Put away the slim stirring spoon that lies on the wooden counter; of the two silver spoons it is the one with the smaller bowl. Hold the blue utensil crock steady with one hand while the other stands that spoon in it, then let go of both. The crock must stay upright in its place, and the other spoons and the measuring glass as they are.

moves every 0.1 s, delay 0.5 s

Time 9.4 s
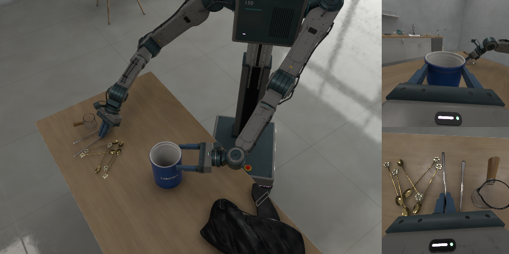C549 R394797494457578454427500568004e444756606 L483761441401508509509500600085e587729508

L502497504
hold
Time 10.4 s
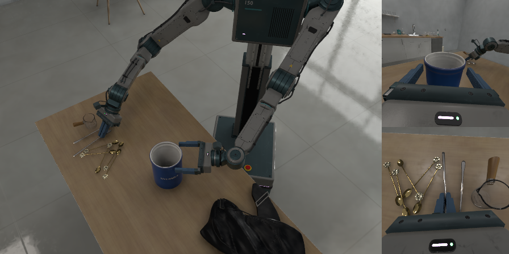C549 R394797494457578454427500568004e444756606 L483761441401508509509500600110e586728508

L502497503e499491497
L501497503500500500497e498482493
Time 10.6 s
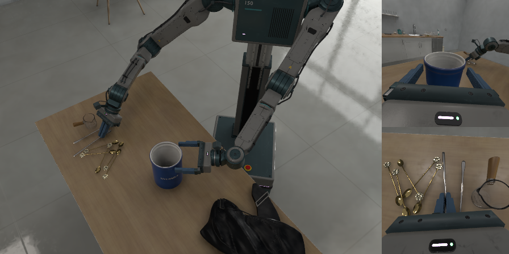C549 R394797494457578454427500568004e444756606 L483761441401508509509500600110e586731509

Le498481493
hold
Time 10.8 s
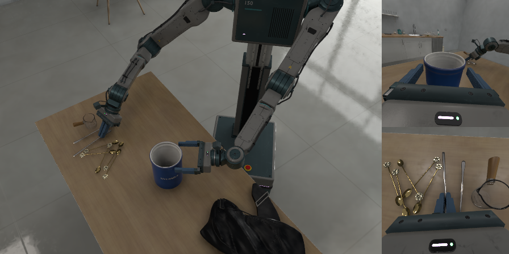C549 R394797494457578454427500568004e444756606 L482761441401508509509500600110e586731509

L502498503
L503497503500500500497
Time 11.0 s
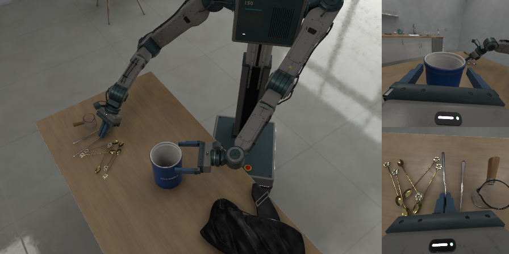C549 R394797494457578454427500568004e444756606 L482761441401508509509500600110e586730509

hold
L503497504500500500497
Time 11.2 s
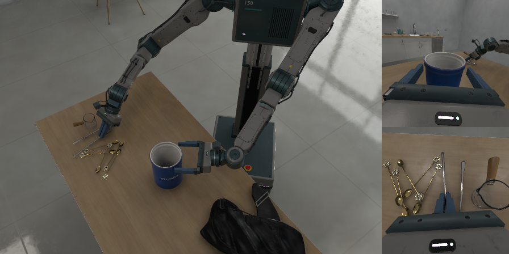C549 R394797494457578454427500568004e444756606 L482761441401508509509500600110e586729508

hold
L503498503500500500497
